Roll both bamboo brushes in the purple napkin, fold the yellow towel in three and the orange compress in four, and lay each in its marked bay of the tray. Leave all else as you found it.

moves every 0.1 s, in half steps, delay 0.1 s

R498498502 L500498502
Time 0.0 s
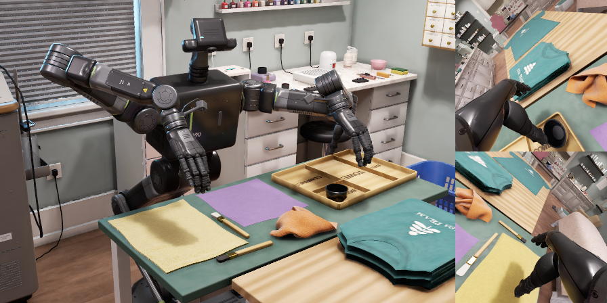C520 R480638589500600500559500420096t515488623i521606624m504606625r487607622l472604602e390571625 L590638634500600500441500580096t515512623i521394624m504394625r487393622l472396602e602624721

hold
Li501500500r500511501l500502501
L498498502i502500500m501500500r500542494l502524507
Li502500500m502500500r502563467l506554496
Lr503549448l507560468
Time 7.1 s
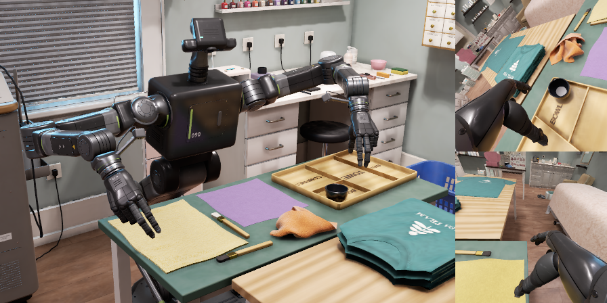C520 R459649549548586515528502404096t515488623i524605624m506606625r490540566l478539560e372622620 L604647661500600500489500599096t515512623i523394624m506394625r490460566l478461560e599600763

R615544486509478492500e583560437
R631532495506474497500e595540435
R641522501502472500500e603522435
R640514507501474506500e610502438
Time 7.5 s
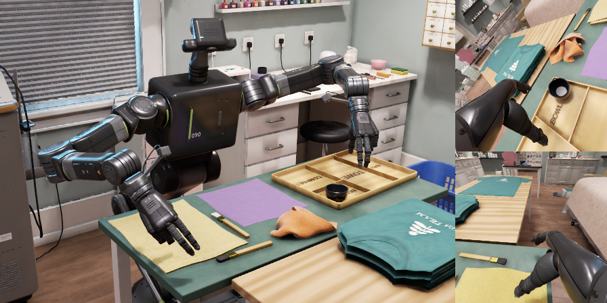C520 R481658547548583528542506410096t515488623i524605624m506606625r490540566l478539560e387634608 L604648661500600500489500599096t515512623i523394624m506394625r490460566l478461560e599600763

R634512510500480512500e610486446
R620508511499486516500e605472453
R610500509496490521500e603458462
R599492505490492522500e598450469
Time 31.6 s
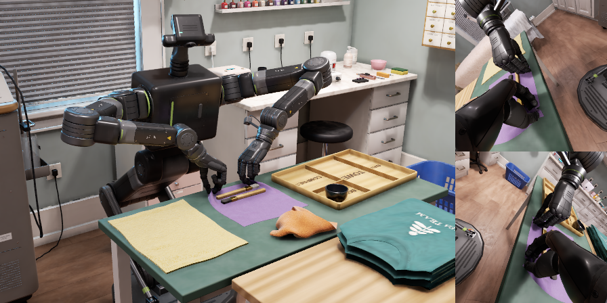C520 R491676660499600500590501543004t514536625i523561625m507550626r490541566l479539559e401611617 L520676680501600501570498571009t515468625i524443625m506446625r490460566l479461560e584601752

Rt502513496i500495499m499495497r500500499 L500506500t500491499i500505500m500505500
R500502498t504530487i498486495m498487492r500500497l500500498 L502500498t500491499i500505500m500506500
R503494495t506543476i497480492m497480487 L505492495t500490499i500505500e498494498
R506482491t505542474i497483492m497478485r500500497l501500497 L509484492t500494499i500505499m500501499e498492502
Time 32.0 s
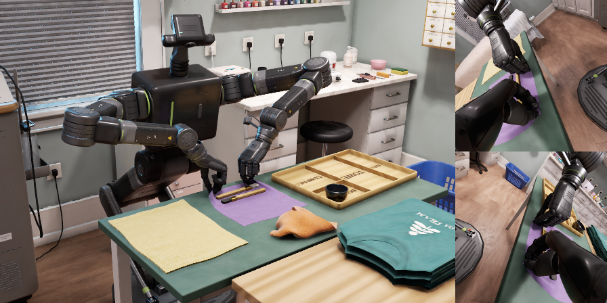C520 R491676660499600500590501543000t517543624i523553623m506549626r490541564l479539558e401611617 L520676679501600501570498571000t516464626i524449626m507450627r490460566l479461560e584600751

R508474488r500500497 L510478490t501479492i497508496m498510494r500500498l500500499e499490504
R508470488t503536476r500500497l501500498 L508472490498500500500t503464482i495516493m497518489r500500497l500500497e499492504
R506472491500500498500m498483488r500500497l500500498 L506474491t506453471i493521488m497524484r500500497
R506478491t503532479m499490493r500500497l500500498 L506480491t506454472i495523488r500500497l501500497
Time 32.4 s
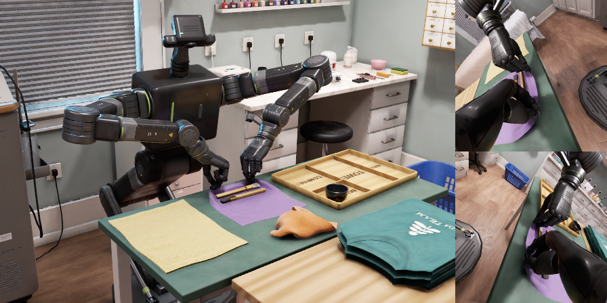C520 R493672658499600500590501543000t519550621i524556624m505536618r490540561l479539555e401610617 L522673677501600501570499571000t515460625i520448626m506451626r490460564l479461558e583599752

Rm499494496l500500498 Lr500500497
Rr500501497l500501498 L500496500r500500497l500500498
Rt503531479i496480491m499494496 L498498502r500500497l500500498
Rl500501499 Ll500500498
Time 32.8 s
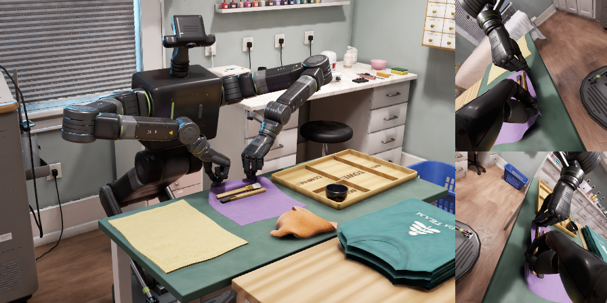C520 R494670657500600500590500543000t518552620i524558625m504533617r490541558l479540552e401609617 L523671676501600501570499571000t516459625i524449626m506452626r490460560l479460555e583598752

R498498502r499501499l500501499 Lr500499497l500499498
Rt505528481 Ll500499498
Rr499501499l500501499 L500500500
R500500502r500501499 Lr499499499l500499499
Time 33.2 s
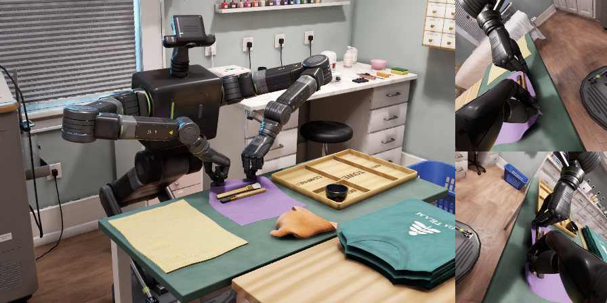C520 R494670657500600500590500543000t516554620i518560625m504531615r490542556l478541551e401609617 L523671676501600501570499571000t516459625i524449626m506452626r490459557l479459552e583598752

Ri501476490 L500500502l500499499
L500500502r500498499
R498498502t505527481
Rt505522484i495482491
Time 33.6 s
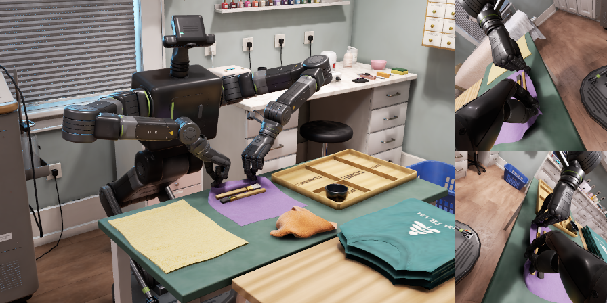C520 R494670657500600500590500543000t516561616i524552623m504531615r490543556l478542551e401609617 L523671676501600501570499571000t516459625i524449626m506452626r490458556l478458551e583598752

Rt504519486i495487493
R500498500 L500496500
R511492484i498486493e504492499 L509490486498500502500
R526486464i500485493m499499500 L521480470
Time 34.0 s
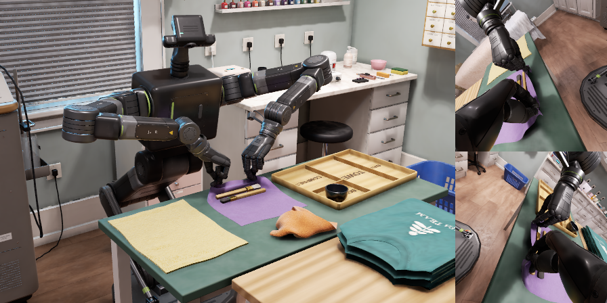C520 R494670657500600500590500543000t513561616i520552622m504530614r490543556l478542551e401609617 L523671676501600501570499571000t516459625i524449626m506452626r490457556l478458551e583598752

R535486450 L530482455
R535494450 L534492453
R532504453t506519486i498486493 L532502455
R528510456m500498498 L528508458e499514476
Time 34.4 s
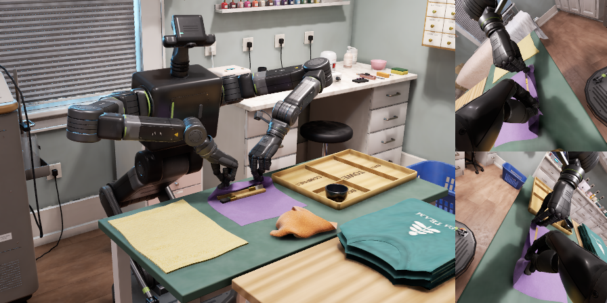C520 R500669648500600500590500543000t515562616i522551622m504531616r490543556l478542551e404609616 L529669668500600500570500571000t516459625i524449626m506452626r490457556l478458551e584600750

R525514462e522510496 L525512462e497512474
R521516470e520508496 L523516469e495514476
R515510481 L515512481e500510488
hold
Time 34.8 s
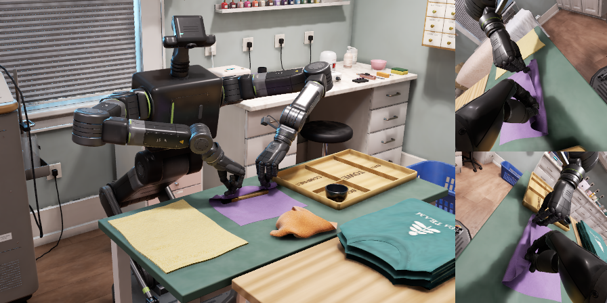C520 R505672641500600500590500543000t515562616i522551622m504531615r490543556l478542551e408611616 L534671661500600500570500571000t516459625i524449626m506452626r490457556l478458551e583603745

hold
hold
hold
hold
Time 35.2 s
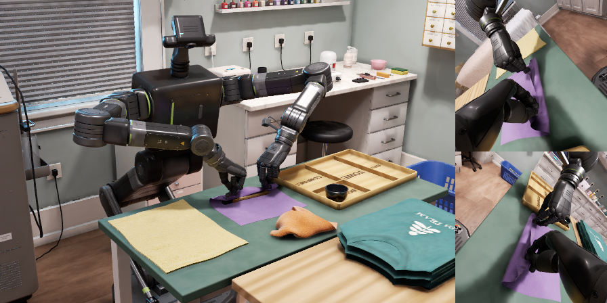C520 R506672640500600500590500543000t515562616i522551622m504531615r490543556l478542551e409611616 L534671660500600500570500571000t516459625i524450626m506452626r490457556l478458551e583603745

hold
hold
hold
R498498498t505514490i498489495m500502501r500500501l500500501 L502498502t505461477i494518491m498518488
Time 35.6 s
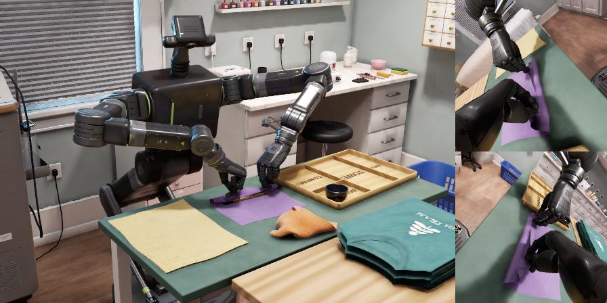C520 R506672640500600500590500543000t515562616i522551622m504531615r490543556l478542551e409611616 L534672660500600500570500571000t516459625i524450626m506452626r490457556l478458551e583604745

R495498495t502492502i500503500m502519508r500500503l500500503 L504498501t502484492i498499499m500500496r500501502l501502502
R495498493t501470508i501517503m502537511r500498508l500499505 L507498503t499514499i501482500m500482499r500502507l500501504
R495498493t500456509i502522502m502540510r500498505l501498504 L507498503t499525500i501477500m500477500r500502505l500501505
R495498495i501520503m502537511r500499503l500499503 L509496502t498530501i499478499m500474501r500501503l500501504
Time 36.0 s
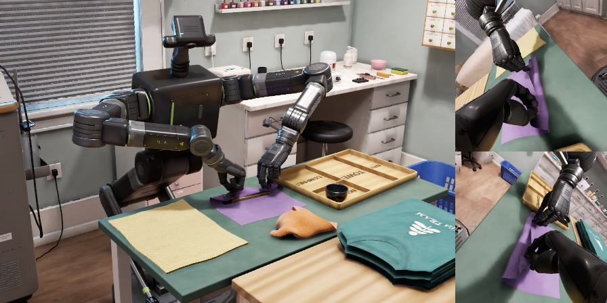C520 R505672639500600500590500543000t516562613i523556623m505538615r490541561l478541555e408612616 L535672661500600500570500571008t516462623i524439626m506441624r490459561l478460554e583604745

R495496493i500518502m501529509r500500502 L511494502t500515500i499489499m500487500r500500502l500500502
R491480483t499485501m500512501l500500502 L521478502t500504500i499497500m500496500l500500502
R490466469t500495500m500506500r500500502 L532464498t500499500r500500502
R505470450r500500502 L544470473r500500502
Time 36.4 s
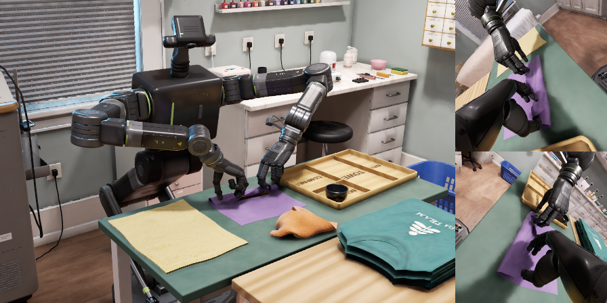C520 R504670637500600500590500543041t515519624i524576625m506574625r490541564l478540557e407612616 L538670661500600500570500571046t515484624i524423625m506423625r490460563l478460558e584604746

R527490431l501500501 L548492444r500500502l501500501e492512459
R548512421500500502500 L551512417e485520432
R555522418l500499501 L549522409e480528420
R553526427l500499501 L544526414l500501501e477532423
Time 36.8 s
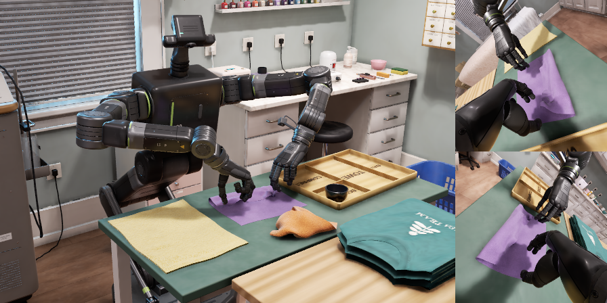C520 R510669624499600500590500543044t515517624i524576625m506576625r490541566l479540559e411613615 L548669650500600500570500571045t515483624i524424626m506423625r490460565l479460559e583606741

R545530438 L537530428500500498500
R527532462 L524532455500500498500
R511536484 L511538482
R502526498 L502526498
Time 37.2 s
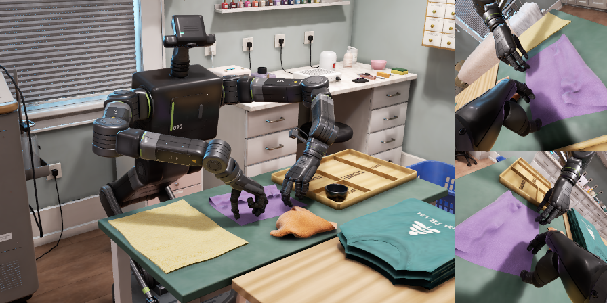C520 R517675613499600501590501543044t515517624i524576625m506576625r490541566l478539559e421618615 L555675637500600501570499571045t515483624i524424626m506423625r490460566l479461560e579612729

hold
hold
Rt500501500m500501501
Ri500501501 Li500499500
R498508502t500505500i500496501m500496501 L500508500t500495500i500505500m500504500
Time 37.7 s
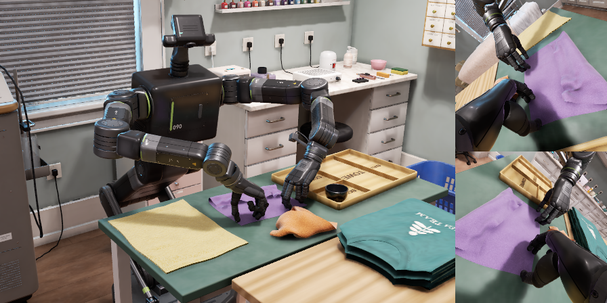C520 R518677613500600500590500543044t515516624i524576625m506576625r490541566l478539559e422619615 L554677637500600500570500571044t515483624i524425625m506424625r490460566l479461560e579614728

R501508504 L498508498
R503508504t500505500i500494500m500495500 L496508499i500505500m500504500
R503508504t500504500i500493500m500495500 L496508499t500496500i500505500m500504500
R503508504t500504500i500493500m500495500 L496508499t500496500i500505500m500504500
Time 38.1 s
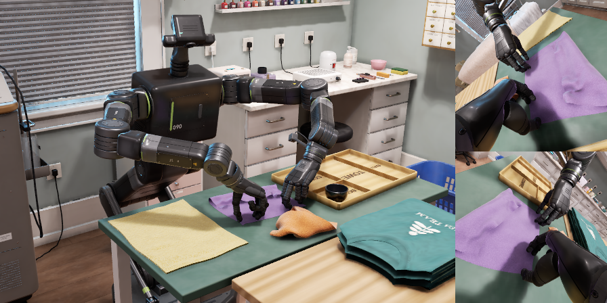C520 R518677613500600500590500543036t515520624i524571626m506572625r490541566l478539559e423620615 L554677636500600500570500571037t515480624i524428625m506428625r490460566l479461560e578614727

R503508506t500504500i500493499m500495500 L493508497t500496500i500505500m500504500
R503508506t500504500i500492499m500495500 L493508497t500495500i500505500m500504500
R503508506t500505500m500495500e508494500 L494508499i500505500m500504500
R505508503i500494500m500495500 L496508499t500495500i500505500m500504500
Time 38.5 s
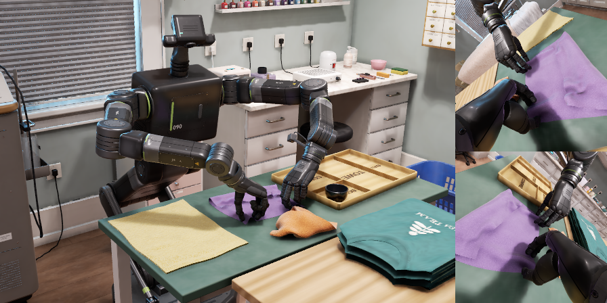C520 R520676614500600500590500543027t515523625i524564626m506565625r490541566l478539559e424620615 L553677635500600500570500571028t515477625i524434625m506434625r490460566l479461560e578614726

R505508503t500506500i500494500m500495500 L496508499t501494500i500505500m500504500
R503508504t500506500i500494500m500495500 L494508499i500506500m500504500
R503508504t500506500i499494500m500495500 L494508499t500494500i499506500m500504501
R503508506t500506500i499493500m500495500 L493508497t500494500i499506500m500504501
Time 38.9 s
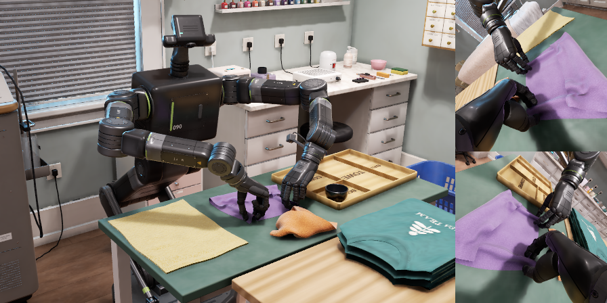C520 R521676614500600500590500543015t515529625i524559626m506559625r490541566l478539559e425618616 L552676634500600500570500571018t515472625i524439626m506439625r490460566l479461560e577614725

R503510506t500506500i500493500m500495500 L494510499t500494500i500506500m500505500
R503510504t500506500i500492499m500494500 L496510499t500494500i500507500m500506500
Rt500506500i500493498m500494500 Lt500493500i500507500m500506500
Rt500507499m500494499 L498510502t500493499i500508498m500506499
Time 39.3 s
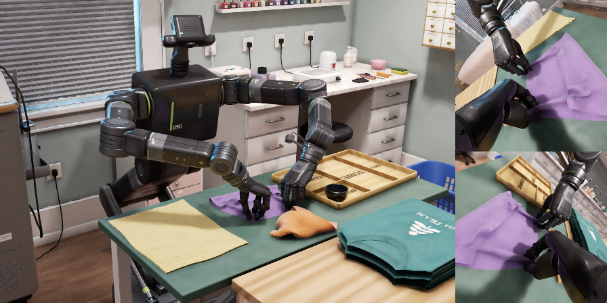C520 R522676615500600500590500543002t515534625i524550626m507553626r490541566l478539559e426618616 L551676633500600500570500571006t515467625i524447626m506445626r490460566l479461560e577614724

R498510502t500505499i499498499m500496499 Lt500492499m500506499
R497506505t502520493i497492497m499492495r500500499l501500499 L497506507t500491499m500506499
R494496509t504535484i494484493m498485491r500500497l501500497 L494498511m500506499
R490488512t507544474i492478488m497479486 L491488518t502486496i499503499m499505497e507484515
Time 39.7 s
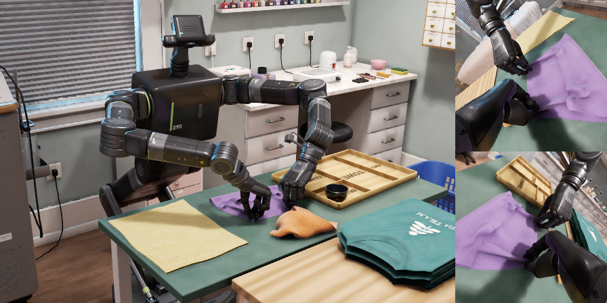C520 R522676615500600500590500543000t514538625i524549625m507551625r490541565l479539559e427618616 L551676634500600500570500571000t513465626i524454624m507449626r490460566l479461560e577614724

R487478515r500500497l501500497 L488480523t505470487i496510495m498513492r500500498l500499498e507480517
R487472517r500500497 L488472523498500500500t507457476i493517491m497520487r500500497l501500497e507480517
R487472515l500500498 L488472521t508455473i491520489m497522486l501499497e505484515
R489474514r500500497l500500498 L489474518r500500497l501499497
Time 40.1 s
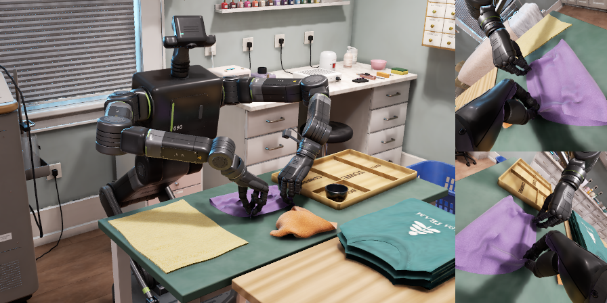C520 R520673618500600500590500543000t514540624i524548625m506551625r490540561l479539555e424616615 L549673637500600500570500571000t514460625i525453625m507450626r491460563l479461557e578611727

R490474512l500500498 L489476518r500500497
R492480510r500501497l500501498 L493480516l500500498
L496488509r499500497l500500498
R496496503l500501499 Ll500500498
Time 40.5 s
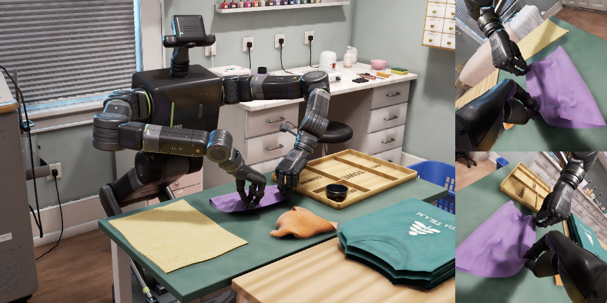C520 R519669620500600500590500543000t514540624i524548625m506551625r490541558l479540553e422614615 L547669640500600500570500571000t513460625i524453625m506450626r491460560l479460554e579608730

Rr499501499l500501499 Lr500499497l500499498
Ll500499498
Rr500501499l500501499
R496496503r500501499 L497498505r499499499l500499499
R487484519 L488484521
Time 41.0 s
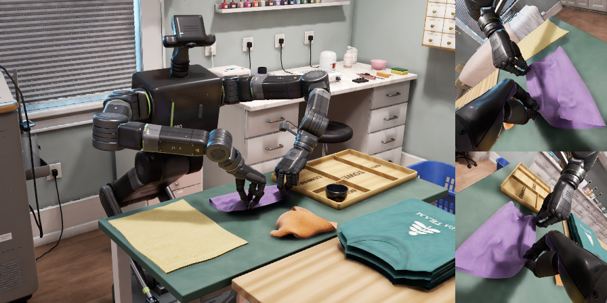C520 R519669620500600500590500543000t514540624i524548625m506551625r490542557l478542551e422614615 L547669640500600500570500571000t513460625i524453625m506450626r490459557l478459551e579608730

R473470538 L475470539r500498499
R460462557e458472502 L462460556e512466542
R453466564e454472503 L456466566e511466545
R450476569e454476505 L453476570e511468547
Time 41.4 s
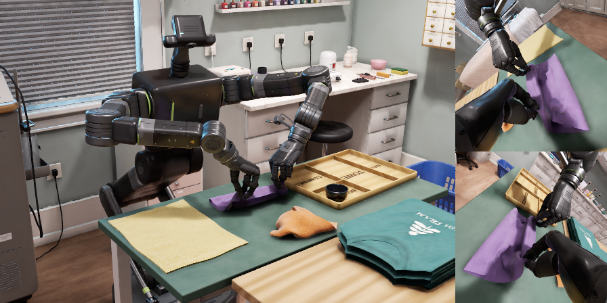C520 R514664627500600500590500543000t514540624i524548625m506551625r490543556l478542551e417611615 L542664647500600500570500571000t513459624i524453625m506450626r490457556l478458551e580604735

R451488571e454484505 L451488575m497522485e509476547
R451500571e456488504 L451500573e506484544
R453510570e464492505 L453510570e509488535
R452522566 L454520566e506492531
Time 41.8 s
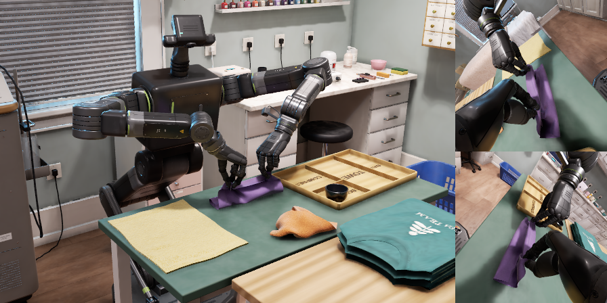C520 R504662640500600500590500543000t514540624i524548625m506551625r490543556l478542551e408607616 L533662660500600500570500571000t513459624i524453625m506449626r490457556l478458551e582599744

R457526561 L457526563e505494526
R461530552 L464530554e504498520
R468530545 L470530547e503500514
R473532538 L477532537e501500506
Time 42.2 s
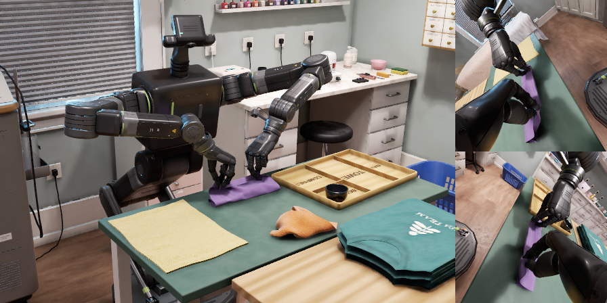C520 R497667651500600500590500543000t514540624i524548625m506551625r490543556l478542551e403606617 L525667671500600500570500571000t513459624i524453625m506449626r490457556l478458551e583597749

R479530530 L479530530
R485522519 L485520519
R492512510500500500500 L492510510
R496502503
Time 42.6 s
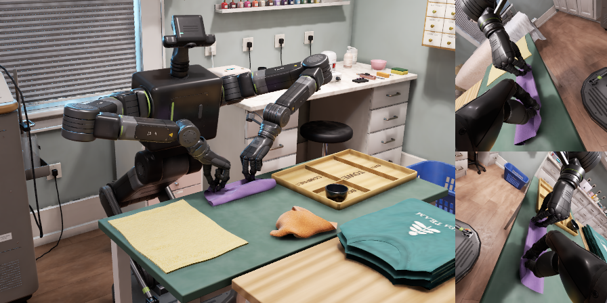C520 R493672655500600500590500543000t514540624i524548625m506551625r490543556l478542551e401608617 L521672675500600500570500571000t513459624i524453625m506449626r490457556l478458551e583597750

hold
L500498502
hold
hold
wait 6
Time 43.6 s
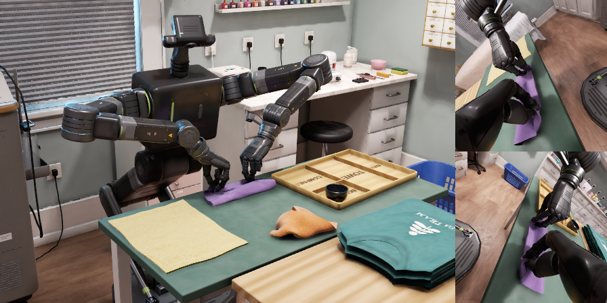C520 R493672656500600500590500543000t514540624i524548625m506551625r490543556l478542551e401608617 L522672675500600500570500571000t512458624i524453625m507448626r490457556l478458551e583597750

hold
hold
hold
hold
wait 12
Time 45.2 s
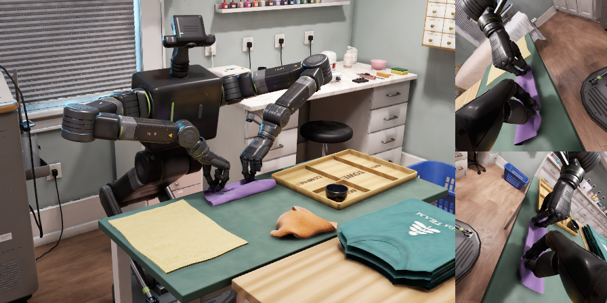C520 R493672656500600500590500543000t514540624i524548625m506551625r490543556l478542551e401608617 L522672675500600500570500571000t512458624i524454624m507448627r490457556l478458551e583597750

hold
hold
hold
hold
hold
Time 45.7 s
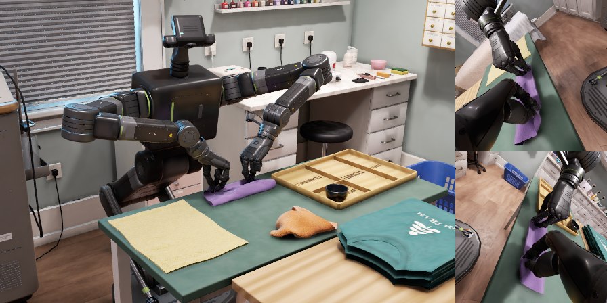C520 R493672656500600500590500543000t514540624i524548625m506551625r490543556l478542551e401608617 L522672675500600500570500571000t512458624i524454624m507448627r490457556l478458551e583597750

hold
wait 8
Lm497525484
Rt506537479i494482491m498482489 Lt509463478i493516491m497521486r499500500
R494498501t503515493i499501499m500500497r500499503l501499503 L501498506t505486493i499498500m499503495r499500503l501502502
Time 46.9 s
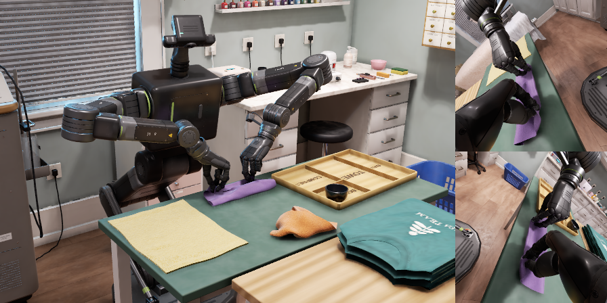C520 R493672655500600500590500543000t514540624i524548625m506551625r490543556l478542551e401608617 L522672675500600500570500571000t512458624i524454624m507447627r490457556l478458551e583597750

R492498500t501484500i502526502m500523500r500499504l501497505 L504498509t503520501i501475502m500478499r500502507l501502506
R490498500t501469501i502536501m500528500r500499506l501498507 L504498509t503535501i500466501m500474499r500502506
R490498500t500465502i500528499m500526501 L504498509t502537501m500475499r500501503l500501503
R490498502t500481500i498514498m500515500l500500503 L504498509t500519499i499483498m500486499r500500502l500500502
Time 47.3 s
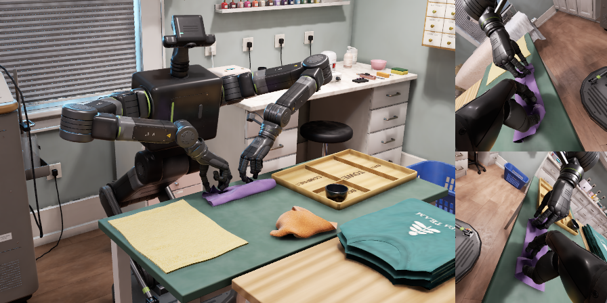C520 R492672655500600500590500543041t515520625i526578627m506575625r490541562l479539557e400609617 L522672676500600500570500571041t515481625i525426626m507425626r490459562l479460557e583598752

R485490499500502500500i498503499m500506500r500500502l500500502 L507490513t500505500i499493499r500500502l500500502
R474470493t500500499r500500502 L512470522t500499500r500500502
R471458485500516500500t500501500r500500502 L519460523500488500500r500500502l500500501
R482468481500542500500 L521468512500466500500l500500501
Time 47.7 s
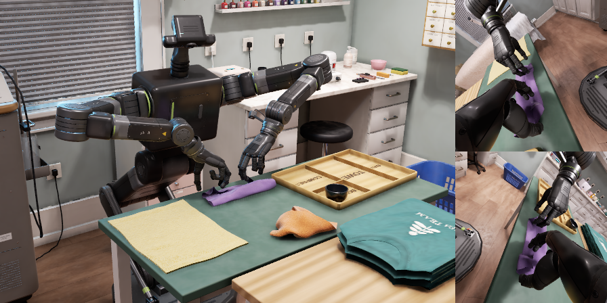C520 R489669654500600500591500542060t515509624i523584625m506584625r490541565l479539560e396608618 L524669679500600500570500571061t515491624i524415625m507415625r490459564l478460559e584598755

R497486476500566500500r500499501 L518484497500446500500r500501501
R508498470500578500500 L519496484500434500500e496488503
R514502469500580500500 L520500480500430500500
R515504473500582500500e537492491 L518502478500428500500
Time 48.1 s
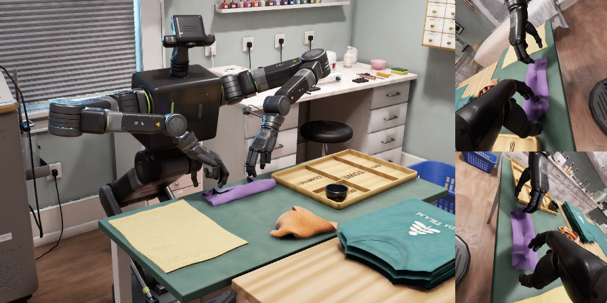C520 R488667649500600500600500501059t515510624i523584625m506584625r490540566l479539560e391606620 L528667679500600500542500591060t515490624i524415625m507415625r490460566l478461559e583594761

R513506475500580500500e551492490 L517502480500430500500
R511510473500580500500e559492489 L515504483500430500500
R510516476500580502500e571500486 L515506483500428500500
R508526480500576502500e581508488 L513514483500428500500
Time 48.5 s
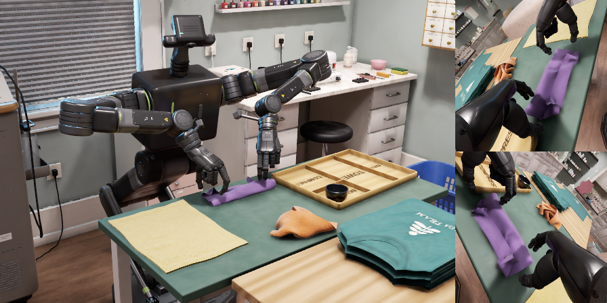C520 R491669643500600501587500451059t515510624i523584625m506584625r490540566l479539560e399605618 L532668675500600500497500600060t515490624i523415625m507415625r490460566l478461559e583595756

R506534487498562500500 L513520483500432500500
R503542493498536500500 L512526488500438500500
R500540498500514500500 L507532493500452500500
L502538498500472500500
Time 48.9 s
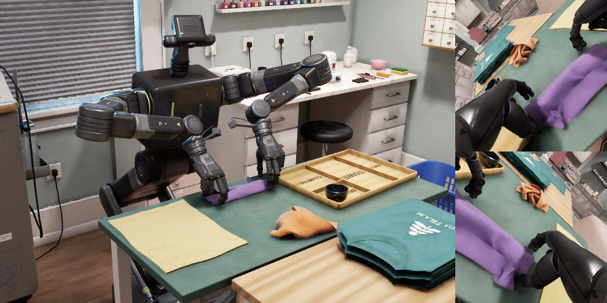C520 R492675641500600501566501425059t515510624i523584625m506584625r490540566l479539560e411608616 L534672672499600500456499590060t515490624i523415625m507415625r490460566l478461559e581596744

R498508502 L498536500
hold
Rt500499500i501501500 L500506500
L500504502502500500500
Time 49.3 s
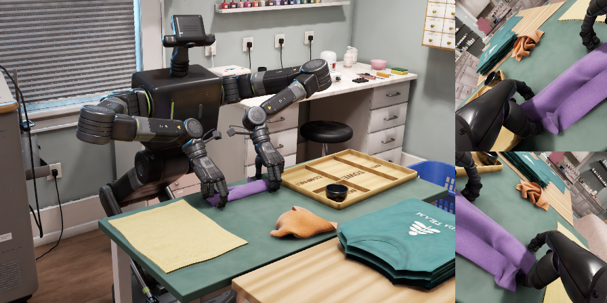C520 R492677641500600500565500424059t515510624i523584625m506584625r490540566l479539560e412609616 L534677671499600500449500586060t515490624i523416625m506416624r490460566l478461559e581600739

Rm500501501 Lm500499501
hold
Rt500502500i500498500m500499500 Lt500497500i500503500m500501501
R496504503t500505500i500495500m500495500 L498504502500500500500t500494501i500505501m500504501
L499502504498500498500t500494500i500505500
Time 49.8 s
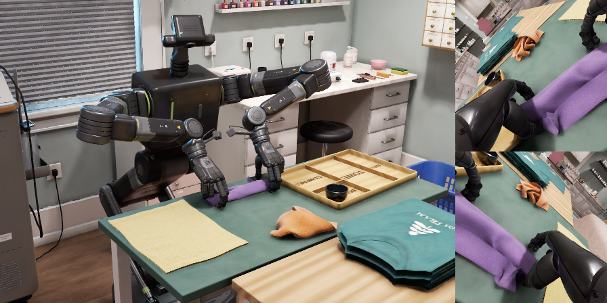C520 R492677641500600500565500424059t515510624i524584625m506584625r490540566l479539560e412609616 L535677671500600500449500586059t515491624i524416625m506417625r490460566l478461559e581600738

R496502503500500500500t500505500i500495500 Li500505500m500505500e500496500
Rt500505500i499495500m500495500 Li500505500m500505500
Ri499495500 Lt500495500i500505500m500505500
Rt500505500i500495500m500496500 Li500505500m500505500
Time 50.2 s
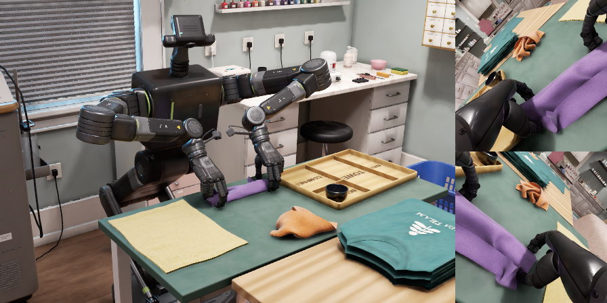C520 R492677641500600500565500424051t515513624i524579625m506578625r490540566l479539560e412609616 L534677672500600499448501586051t515488624i524423625m506422625r490460566l478461559e580599738

Ri500495500m500496500 Lt500495500i500505500m500505500
Rt500505500i500495500m500496500 Lt500494500i500505500m500505500
Ri500495500m500496500 Li500505500m500505500
Rt500505500i500495500m500496500 Li500505500m500505500
